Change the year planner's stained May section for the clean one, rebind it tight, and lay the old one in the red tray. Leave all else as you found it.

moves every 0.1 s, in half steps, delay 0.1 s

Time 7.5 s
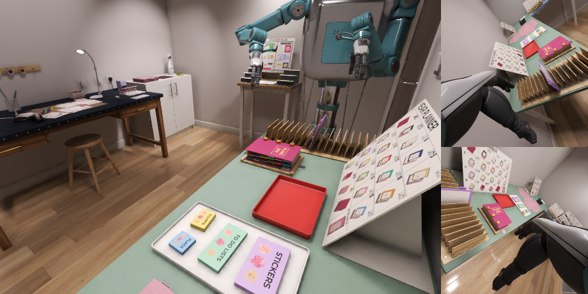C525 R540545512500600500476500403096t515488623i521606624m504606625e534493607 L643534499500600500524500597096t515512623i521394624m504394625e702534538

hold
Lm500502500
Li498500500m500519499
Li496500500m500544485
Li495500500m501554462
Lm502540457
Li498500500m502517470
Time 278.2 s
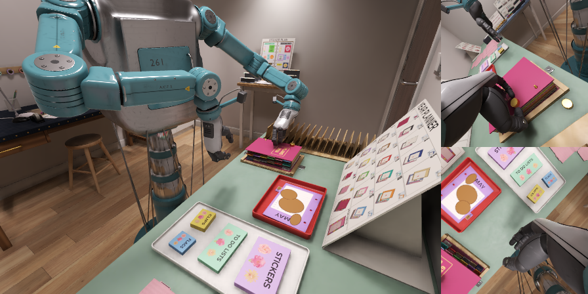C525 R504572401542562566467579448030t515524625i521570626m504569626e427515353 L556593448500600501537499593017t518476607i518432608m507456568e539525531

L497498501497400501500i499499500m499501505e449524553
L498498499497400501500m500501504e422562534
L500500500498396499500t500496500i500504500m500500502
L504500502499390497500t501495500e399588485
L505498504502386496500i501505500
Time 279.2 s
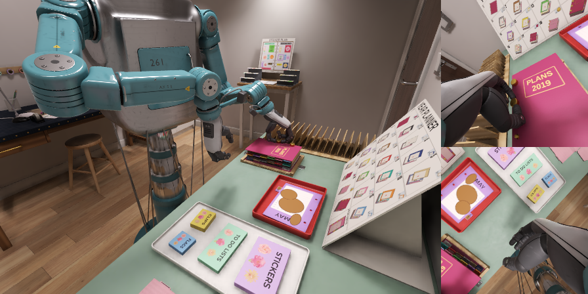C525 R504572401542562566467579448030t515524625i521570626m504569626e427515353 L555592449499600499400499500006t517469606i518439608m506457574e497557514

L499500502503492499500t501497498i501505497m500500498
L502502501502552501500t501495497i501508496m500500497
L502500501500594500500i501507497m500500497
L500498500501612498500t500494498i501507497m500500497e577446614
L501500498500616500500t500494497i502508496m500500497
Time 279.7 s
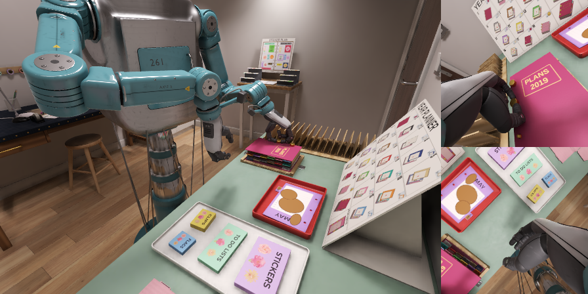C525 R504572402542562566467579448030t515524625i521570626m504569626e427515353 L555592449500600500411500546005t518468606i518440608m506456571e506551527

L501500498499616502500m500500497
L499500497499614502500t500494497m500500497
L499500497499610502500m500500497
L500500496499606502500e594418493
L502500496497602501500m500500497e578438470
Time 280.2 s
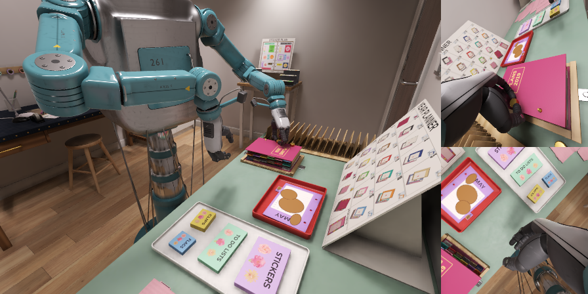C525 R504572402542562566467579448030t515524625i521570626m504569626e427515353 L555593449500600501492499600004t518468606i519440607m506456566e533529538

L504500497498600499500
L502500496500604500500
L500498496499610502500m500499499
L500498496499616502500
L498498495498616499500
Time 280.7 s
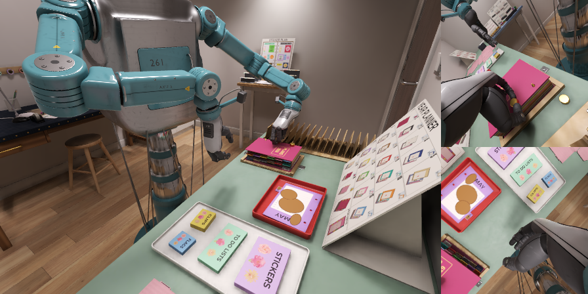C525 R504572402542562566467579448030t515524625i521570626m504569626e427515353 L555593449500600500578500563005t519467606i519440608m506456563e542527520

L498498495498616499500
L498498495500614500500
L498498495502582501500t499497499i500504499
L498498495502532501500t500501500i500499500
L500498496500472500500
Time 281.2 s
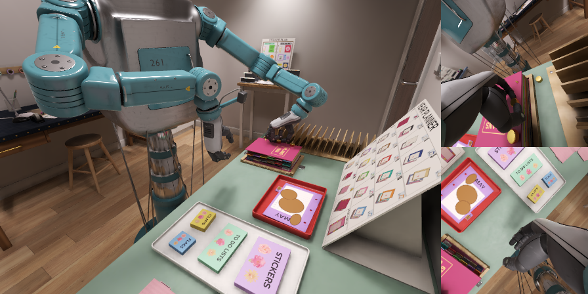C525 R504572401542562566467579448030t515524625i521570626m504569626e427515353 L555592448500600500600500492006t520468606i519440608m506455563e545526500

L500500496500422500500t500502500i500498500e496504565
L501500498500396500500t499502500i500498500
L502500501500388500500t499504500i500496499
L502500501500386500500t498507500i499494500m500501505
L502498501498386499500m500500506
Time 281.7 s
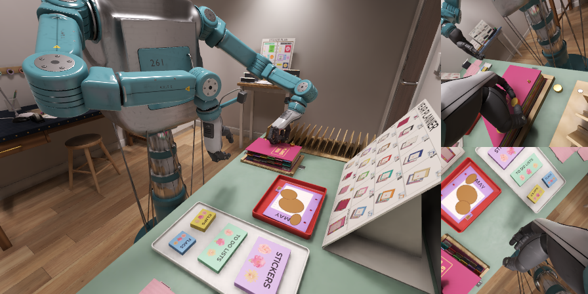C525 R504572401542562566467579448030t515524625i521570626m504569626e427515353 L555593448500600501570499572013t518473606i519435607m506456564e542527522

L503500504498390499500t499502500i499497500m500500506
L501500503498398499500t500499500i499499500m500500506e469492570
L498500499497402501500t500498500m500501505e448526550
L498498499497400501500e421562531
L499500502498396499500
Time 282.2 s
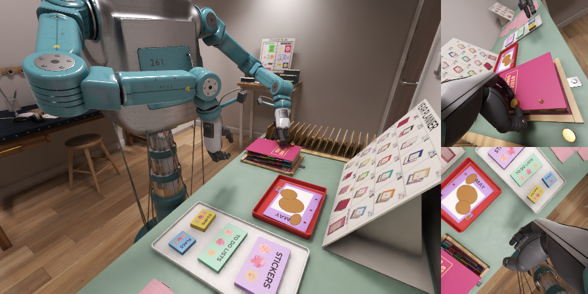C525 R504572401542562566467579448030t515524625i521570626m504569626e427515353 L555592448498600500483499599016t518475606i517432608m506457574e530531538

L503500504501392498500e399588485
L503500504502388496500t500496500i500504500
L503500504502384496500t500495500i500505500
L501498503501384498500i500505500
L499500502503384499500i501505500
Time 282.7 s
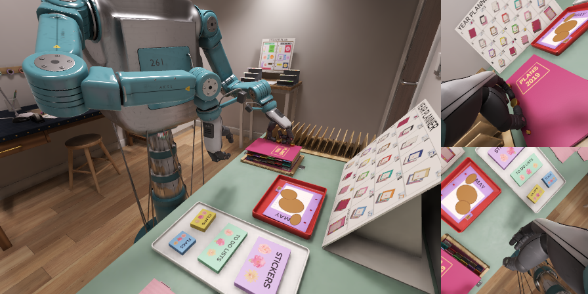C525 R504572401542562566467579448030t515524625i521570626m504569626e427515353 L556592449499600499407500538009t517471607i518436608m506457574e503553525

L497500501503398499500t500498500i501505500e442536389
L496500500503440499500t500503500i501505500
Lt500501499i500501499
Lt500497498i500504497m500500499
L498500499t501492497i501507496m500500497
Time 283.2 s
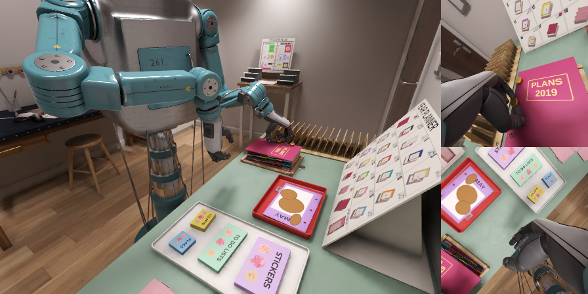C525 R504572401542562566467579448030t515524625i521570626m504569626e427515353 L555592449500600499400500491008t517471606i518440608m506457574e495558511

Lt501492497i502508496
L498500499500520500500m500500497
L500500500500564500500t501493498i502509496m500500497
L501500498500600500500t500494498i501509496m500500497
L501500498500614500500t500496498i500508497m500500497e584442612
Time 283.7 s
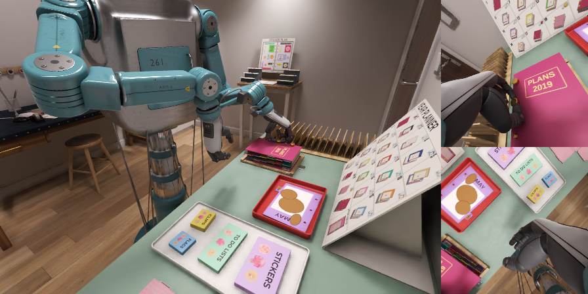C525 R504572401542562566467579448030t515524625i521570626m504569626e427515353 L555592449500600500405500531004t518468606i519440608m506457569e501554523

L499500497500616500500t500494497i501508496m500500497
L499500497500616500500i501509495m500500497
L499500497499612502500t500493497i502510495m500500497
L499500497499608502500m500499498
L499500497499604502500m500499498e592420488
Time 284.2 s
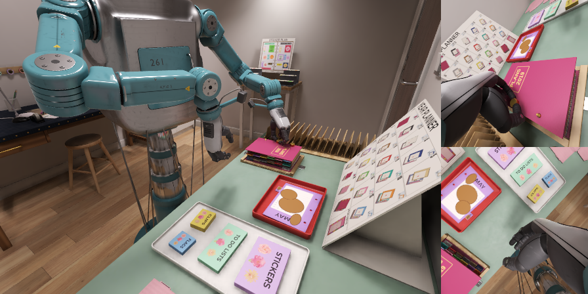C525 R504572402542562566467579448030t515524625i521570626m504569626e427515353 L555592449500600501478499598004t518468606i519440608m506456564e529532539

L501500498499600502500e573444466
L501500498499598502500
L501500498499604502500
L499500497500612500500
L497500496500614500500
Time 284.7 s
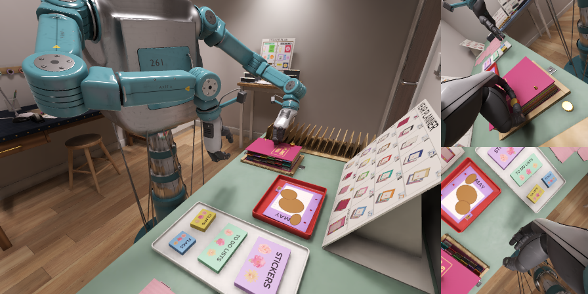C525 R504572401542562566467579448030t515524625i521570626m504569626e427515353 L555592448500600500566500575005t519468606i519440608m506456563e541527524

L497500496500614500500
L497500496500616500500
L497500496502610501500t500494498i501508496m500499500
L497498496503570499500t500498499i500503499m500499500
L497500496503520499500t500501500i500499500m500501500
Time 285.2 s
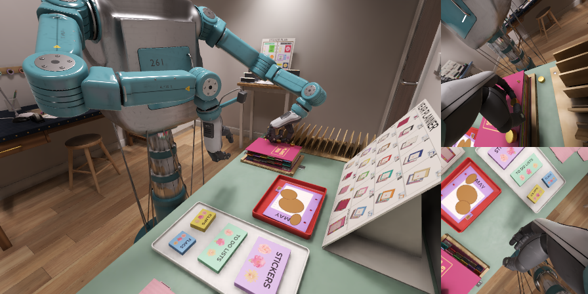C525 R504572401542562566467579448030t515524625i521570626m504569626e427515353 L555592448500600499600500493005t519468606i519440608m506455563e545526501

L499500497500462500500m500501500
L499502497500416500500t499502500i500498499e494506570
L501502498502392501500t499503501i500498500
L502500501502386501500t499505500i499494500m500500501
L501500503500386500500t499507500i499493500m500501506
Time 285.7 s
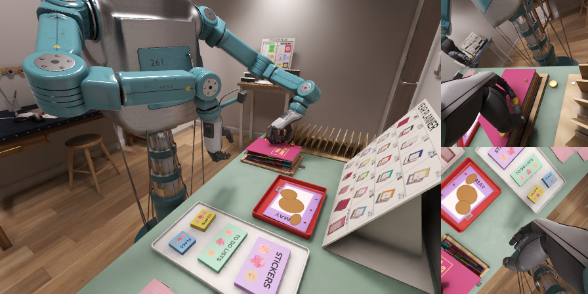C525 R504572401542562566467579448030t515524625i521570626m504569626e427515353 L555593448500600500587500550010t518471607i519437608m506456563e544527512

L501500503500386500500t499504499m500501508
L501500503500392500500t499501500i499498500m500501507
L499500502498398499500m500499505e466498568
L498500499498400499500t500499500i499500500m500499503e439536549
L498500499498400499500m500499502e416568529
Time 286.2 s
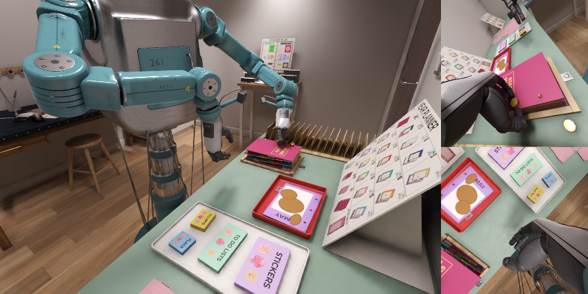C525 R504572401542562566467579448030t515524625i521570626m504569626e427515353 L555593448499600501497499600017t517475607i517432608m506456573e533528537

L499500502498396499500t501495500i501505500m500500502
L503500504499390497500m500500501e395590479
L503498504501386498500t500496500i500505500
L502500505501384498500t500498500i501505500
L500500504503384499500t500498500i501505500
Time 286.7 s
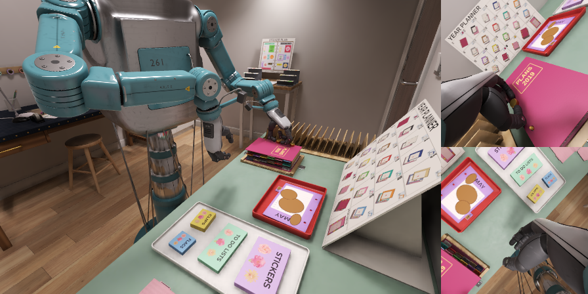C525 R504572401542562566467579448030t515524625i521570626m504569626e427515353 L555592449499600499415500553008t518470607i518438608m506456574e507550530

L498500504503384499500t500498500i501505500
L497500501504404497500t500497500i499500500
L496500500504448497500t500499499i500502499
L499500502503504499500t501496497i501506496m500500498e506498505
L501502503502562501500t501496497i502508496m500500497e538482571
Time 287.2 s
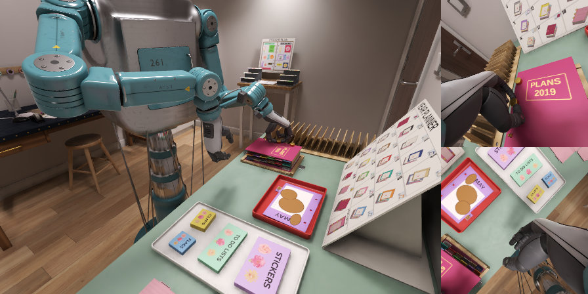C525 R504572401542562566467579448030t515524625i521570626m504569626e427515353 L555592449500600499400500493006t518468607i518439609m506456574e494558510

L502502501502600501500t500495497i501508496m500500497
L500500500500614500500t499494497i501508496m500500497
L500500500500616500500t499493497i501509496m500500497
L501500498500616500500m500500497
L501500498500614500500i502509495m500500497
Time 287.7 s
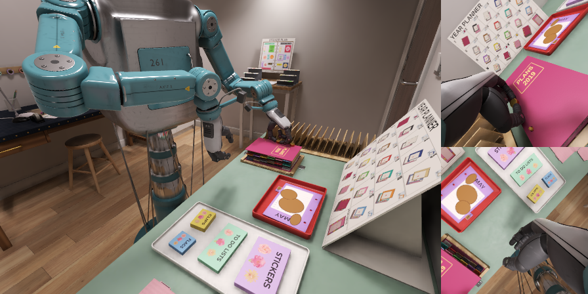C525 R504572401542562566467579448030t515524625i521570626m504569626e427515353 L555592449500600501433500574005t518468606i518440608m506456569e511547533

L501500498499610502500m500500497
L501500498499606502500e597414490
L503500499499602502500m500500497e577438468
L503500499500600500500
L502500496498604499500
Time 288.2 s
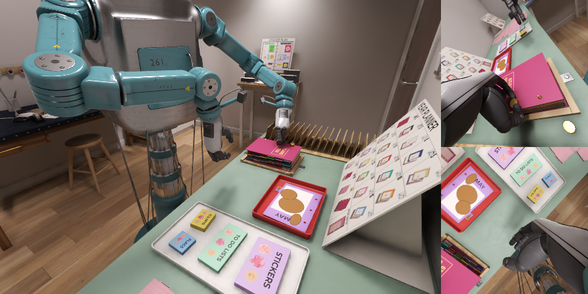C525 R504572401542562566467579448030t515524625i521570626m504569626e427515353 L555593449500600501523499597005t518468606i519440608m506456565e536526536

L502500496497612501500m500499498
L500500496499616502500
L500500496500616500500
L498500495500616500500
L498498495500612500500t499495497i501507496
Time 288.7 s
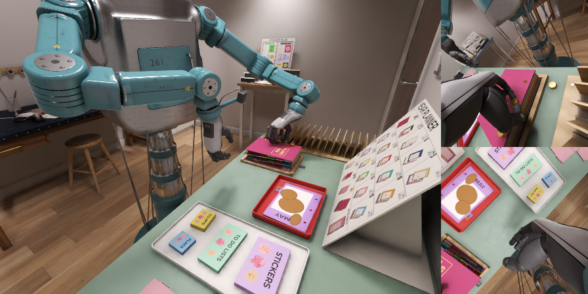C525 R504572402542562566467579448030t515524625i521570626m504569626e427515353 L555593449500600500597500522005t519468606i519440608m506455562e544527508

L498498495500572500500t499498499i500503499
L498498495500522500500t500501500i500499500
L500498496500462500500i500499500
L500500496500416500500t499502500i500498500e495506571
L501500498500392500500t499503501i500498500
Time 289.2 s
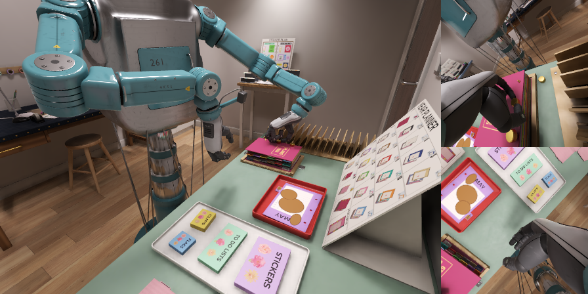C525 R504572401542562566467579448030t515524625i521570626m504569626e427515353 L555593448500600500598500522008t519469607i518439608m506455562e544527507

L502500501500388500500t499505500i499494499m500500501
L502500501497386501500t499507501i499494500m500501506
L504500502498386499500t499504499m500500507
L503500504500390500500t499501499m500500506
L499500502498396499500m500500506e464500567
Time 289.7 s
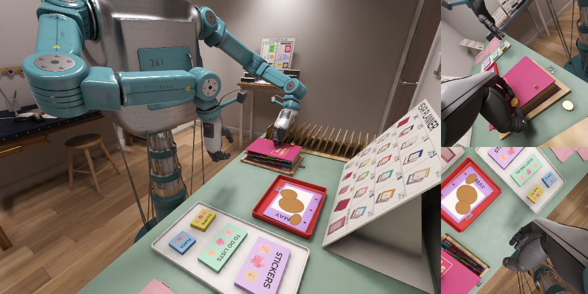C525 R504572401542562566467579448030t515524625i521570626m504569626e427515353 L556593448500600502532498595017t517476606i518432608m506456569e539526532

L496498498496400500500t500499500m500501505e435540549
L498500499497398501500i499499500e412570527
L501500503500394500500
L503500504501390498500e393590474
L503500504502386496500t500495500i500505500
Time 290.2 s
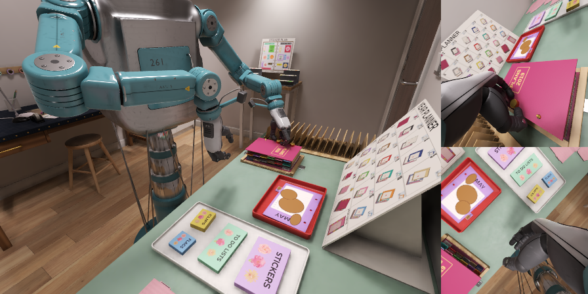C525 R504572401542562566467579448030t515524625i521570626m504569626e427515353 L555592448499600499442500581016t517475606i517431608m506457574e517542537

L500502504501384498500
L498500504503384499500i500505500
L496500503503384499500i501505500e427550382
L496500500503410499500t501498500i501505500e464526408
L496500498503454499500i501505500
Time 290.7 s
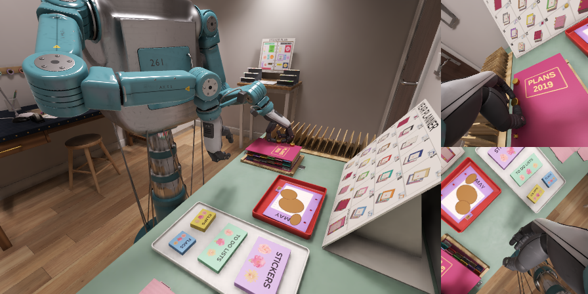C525 R504572401542562566467579448030t515524625i521570626m504569626e427515353 L555592449500600499400500497007t517470607i518439608m506457574e496557513

Lt500497500i500500499
Lt500500499i500502498
Lt500496498i501506497m500500498
Lt500493496i501509496m500500497
Lt501490495i502512494m500500497
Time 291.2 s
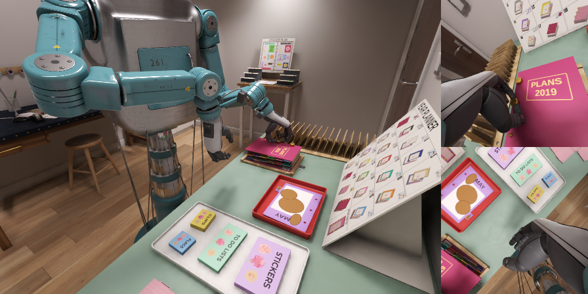C525 R504572401542562566467579448030t515524625i521570626m504569626e427515353 L555592449500600500400500491005t518468606i518440608m507457572e496558511

Lt502484492i504517490m500500497
L498500499500508500500t502482490i504519488m500500497
L500500500500546500500t502481489i505521487m500500497
L501502498500588500500t501482490i504520488m500500497e550470596
L502502496500610500500m500500497
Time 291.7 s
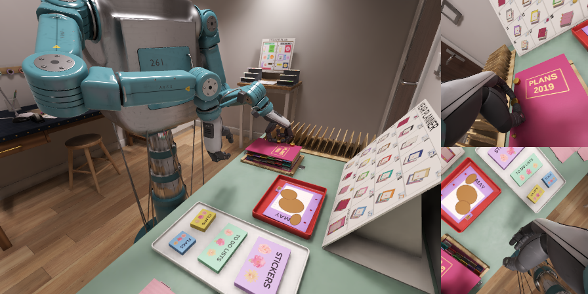C525 R504572401542562566467579448030t515524625i521570626m504569626e427515353 L555592449500600500403500523004t519467606i518440608m507456567e501555521

L500502496500616500500t501481489i504521486m500500497
L498502495499616502500i504521486m500500497
L498502495499614502500m500499498
L497502496499608502500
L497502496499602502500
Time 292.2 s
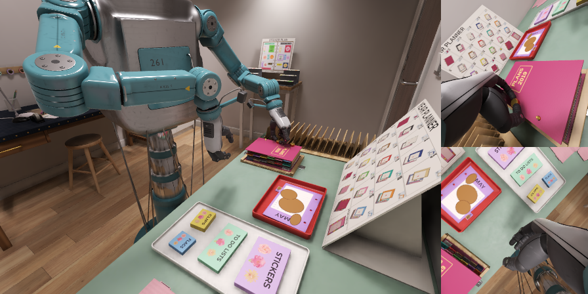C525 R504572402542562566467579448030t515524625i521570626m504569626e427515353 L555592449500600500470500595005t518467606i518440608m507456564e527533539

L497502496502598501500e581432474
L499502497502598501500
L499502497500602500500
L499502497499608502500
L497502496499612502500
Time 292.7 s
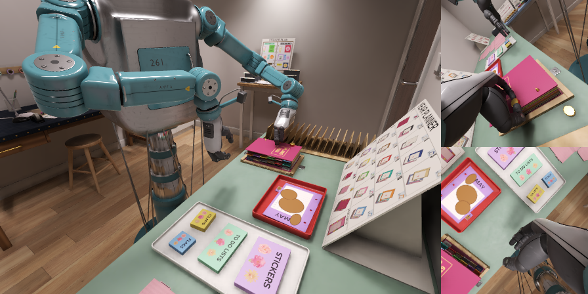C525 R504572401542562566467579448030t515524625i521570626m504569626e427515353 L555592448500600500558500581005t519467606i519440608m507456564e541526527

L497502496500616500500
L496502498503616499500
L496502498503616499500
L496500498503594499500
L498500499502550501500
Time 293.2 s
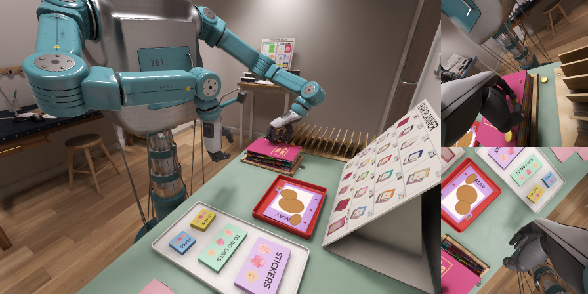C525 R504572401542562566467579448030t515524625i521570626m504569626e427515353 L555592448500600499600500496005t520467606i518441608m507456564e545526501

L498500499503516499500
hold
hold
L500502500500498500500t499488494i502512493
L500502500500488500500t500499500i500501500
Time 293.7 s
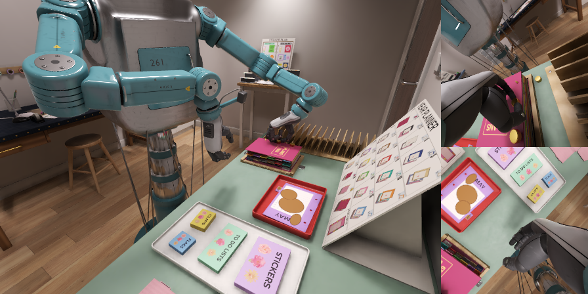C525 R504572401542562566467579448030t515524625i521570626m504569626e427515353 L555592448500600500599500490005t520467606i518441609m507456564e545526500

L501502498500452500500t500501500i500499500e500500538
L501502498500416500500t500502500i500498500
L500500500500396500500t500502500i500498500
L502500501500392500500t500503500i500498500
L502500501499390502500t499508501i499491499m500501504
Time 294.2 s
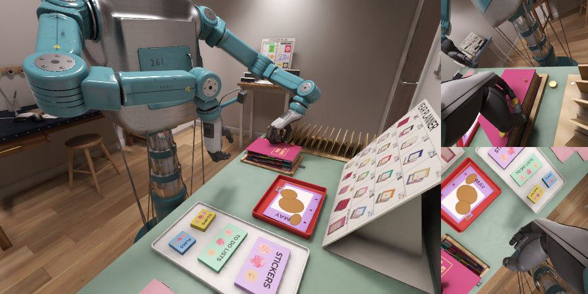C525 R504572401542562566467579448030t515524625i521570626m504569626e427515353 L555592448500600501582499558009t520471607i518438609m507456564e543527518

L502500501499390502500t497508501m500500506
L503500504500394500500t497503499m500500506
L501500503498400499500t498498499i500499500m500500506e472492569
L498498499498402499500i500501500e449526551
L498498499498402499500m500500503e423560532
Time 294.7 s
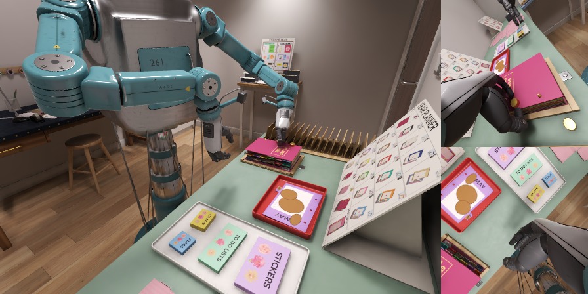C525 R504572401542562566467579448030t515524625i521570626m504569626e427515353 L555593448499600501501499600017t517475607i517431608m507456572e534527537

L502500501499398497500i500501500
L503500504499394497500e402586487
L504500502501392498500
L503500504501390498500
L503498504502388496500t500497500i500502500
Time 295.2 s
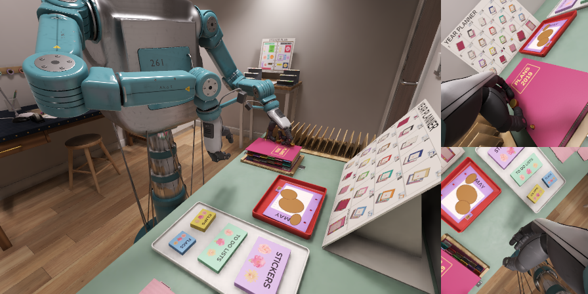C525 R504572401542562566467579448030t515524625i521570626m504569626e427515353 L555592448499600499425499567016t517474607i517431608m507456574e515544535

L500500504503388499500t500495498i501505498m500500499
L499500502503418499500t501488495i502512495m500500497
L497500501503460499500t502482492i503518491
Lt500504502i500498502m500500502
Lt500502501i500500501m500500502
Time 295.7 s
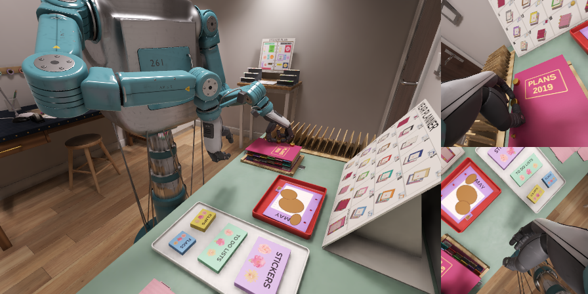C525 R504572401542562566467579448030t515524625i521570626m504569626e427515353 L555592449500600499400500505005t517468605i518439606m507456572e497557515

Lt501495498i501506498m500500499
Lt501486493i502513493m500500497
Lt502484492i503515492m500500497
Lt502484492i504517491m500500497
L500500500500516500500i503517492m500500497
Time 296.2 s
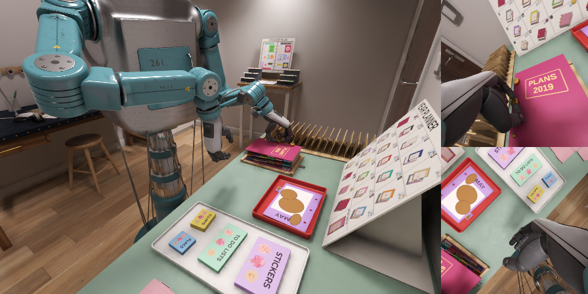C525 R504572401542562566467579448030t515524625i521570626m504569626e427515353 L555592449500600499400500505005t518467605i518439606m507456569e497557515

L503502499500540500500t501487494i502514494m500500497
L501504498500556500500t501488494i503512494m500500497e539474563
L501504498500562500500t500486492i503514492m500500497
L501504498500564500500t500484491i504516490m500500497
L501504498500564500500t499482490i502518489
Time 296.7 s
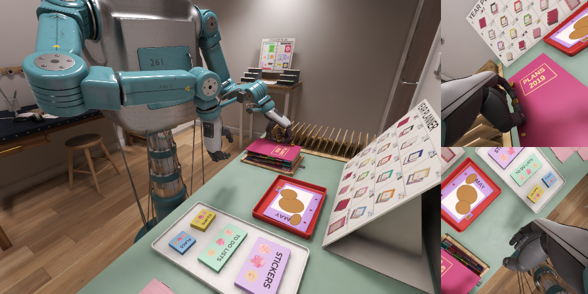C525 R504572401542562566467579448030t515524625i521570626m504569626e427515353 L555592449500600500413500549005t520467606i519440608m507456564e506551529

L502504501500564500500t500481489i503518487m500499498
L502502501500562500500i504518488
L504502502500546500500t498482490
L502502501499522502500
L502502501
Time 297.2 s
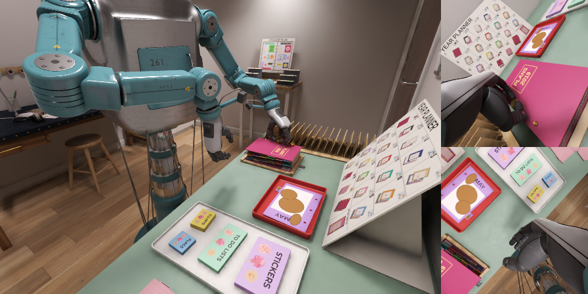C525 R504572401542562566467579448030t515524625i521570626m504569626e427515353 L555592449500600500442500581003t523466606i518440608m507455563e518541537

L502502501500502500500
Lt497484491
Lt497492496i502509495
Lt500501500i500501500
Li500499500
Lt500502501i500498500
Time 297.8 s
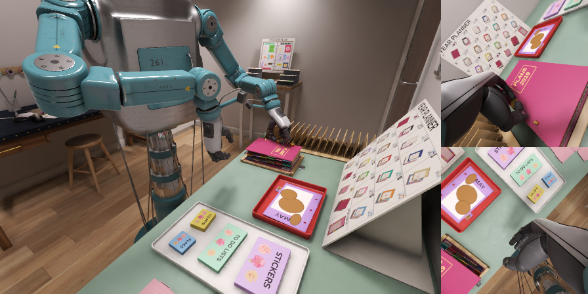C525 R504572401542562566467579448030t515524625i521570626m504569626e427515353 L555592449500600500442500582005t524467606i518439608m507455563e518541537

Lt500503500i500497500
Lt499504500i499496500
Lt496507500i499494500m500501505
Lt495505501m500502507
Lm500502507
Lt497500500m499500506
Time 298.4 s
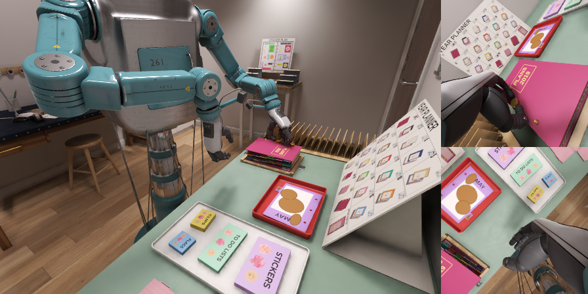C525 R504572401542562566467579448030t515524625i521570626m504569626e427515353 L555592449500600500442500582015t520474606i517433608m507457568e518541537

L498488504500498500500t498500500i500499500m499499505
L495470511500494500500
L484468530500486500500
L472484555500476500500
L464498572500468500500
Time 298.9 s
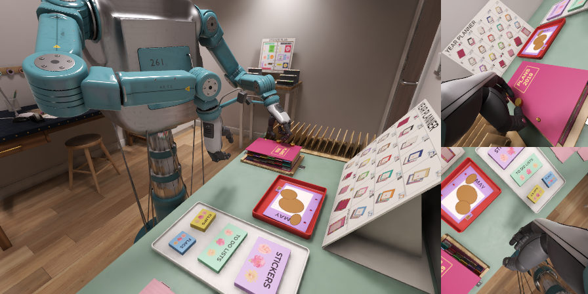C525 R504572401542562566467579448030t515524625i521570626m504569626e427515353 L553587453500600500437500577016t517474607i517431608m506456574e514539543

L461502574500466500500
L467522560502470501500
L479548539502474501500
L491562518500482500500
L497560507500488500500
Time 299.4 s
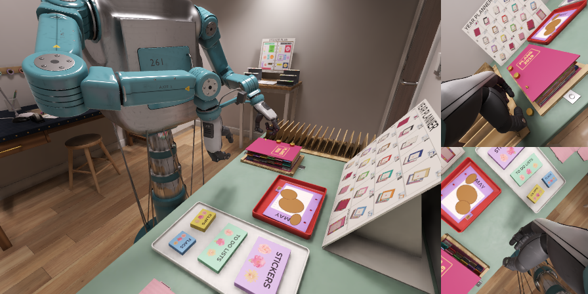C525 R504572401542562566467579448030t515524625i521570626m504569626e427515353 L546592468500600500419500559016t517474607i517431608m506456574e500540551

L499542502
hold
hold
hold
hold
hold
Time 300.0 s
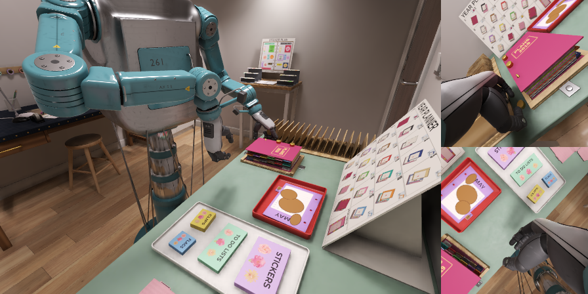C525 R504572401542562566467579448030t515524625i521570626m504569626e427515353 L545601469500600500416500555016t517474607i517431608m506456574e495543549

L500500500500498500500
hold
L503498499
hold
L500500500
L498504499t500499500i500501500
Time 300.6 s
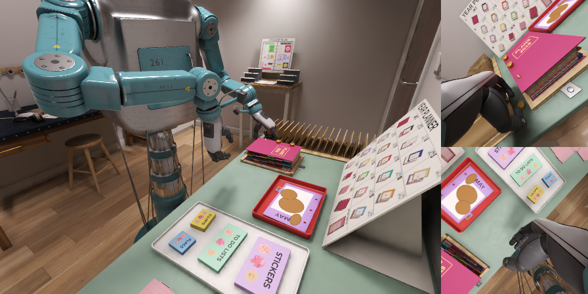C525 R504572401542562566467579448030t515524625i521570626m504569626e427515353 L546600469500600500416500554016t517474607i517431608m506456574e495543548

L498512499
L499520497
L499522497t500497499i500503499
L499520497t500501500i500501500
L498514499t500498499i501503499m500500499
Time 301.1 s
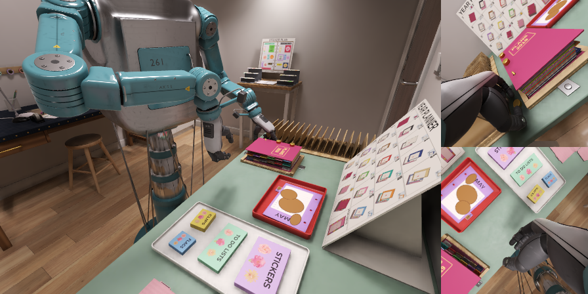C525 R504572401542562566467579448030t515524625i521570626m504569626e427515353 L545604468500600500416500554013t517472606i517433608m506456574e494544547

Lt500501500i500501500m501500500
Lm500500501
Lt500498501i500503501m500500501
Lt500496500i500505500
Lt500496500
